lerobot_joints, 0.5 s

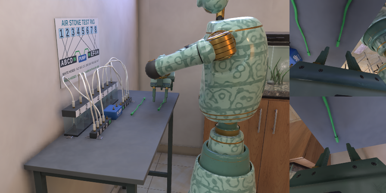R joints 65 53 -81 123 111 -143 33, 375 -307 858, 0 -44 -90, 100 1 -1, 54. L joints 76 -6 -93 86 123 -140 57, 371 -34 857, 0 35 -94, -100 -1 0, 54. Torso joints 310. Base. Camera 117 1405 1304, 22 -93 -28, -97 -23 0
{"right_j1.pos": 64.9, "right_j2.pos": 53.3, "right_j3.pos": -80.7, "right_j4.pos": 123.4, "right_j5.pos": 110.6, "right_j6.pos": -142.8, "right_j7.pos": 33.4, "right_grip.pos": 49, "left_j1.pos": 76.3, "left_j2.pos": -5.8, "left_j3.pos": -92.7, "left_j4.pos": 85.7, "left_j5.pos": 123.0, "left_j6.pos": -139.7, "left_j7.pos": 56.7, "left_grip.pos": 49, "t1.pos": 309.7, "forward.pos": 0.0, "left.pos": 0.0, "turn_left.pos": 0.0}

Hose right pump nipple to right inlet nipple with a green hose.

{"right_j1.pos": 59.7, "right_j2.pos": 52.0, "right_j3.pos": -79.1, "right_j4.pos": 120.2, "right_j5.pos": 103.1, "right_j6.pos": -139.1, "right_j7.pos": 28.9, "right_grip.pos": 20, "left_j1.pos": 71.8, "left_j2.pos": -5.9, "left_j3.pos": -92.2, "left_j4.pos": 82.8, "left_j5.pos": 116.6, "left_j6.pos": -138.4, "left_j7.pos": 53.0, "left_grip.pos": 20, "t1.pos": 309.6, "forward.pos": 0.0, "left.pos": -0.1, "turn_left.pos": 0.0}
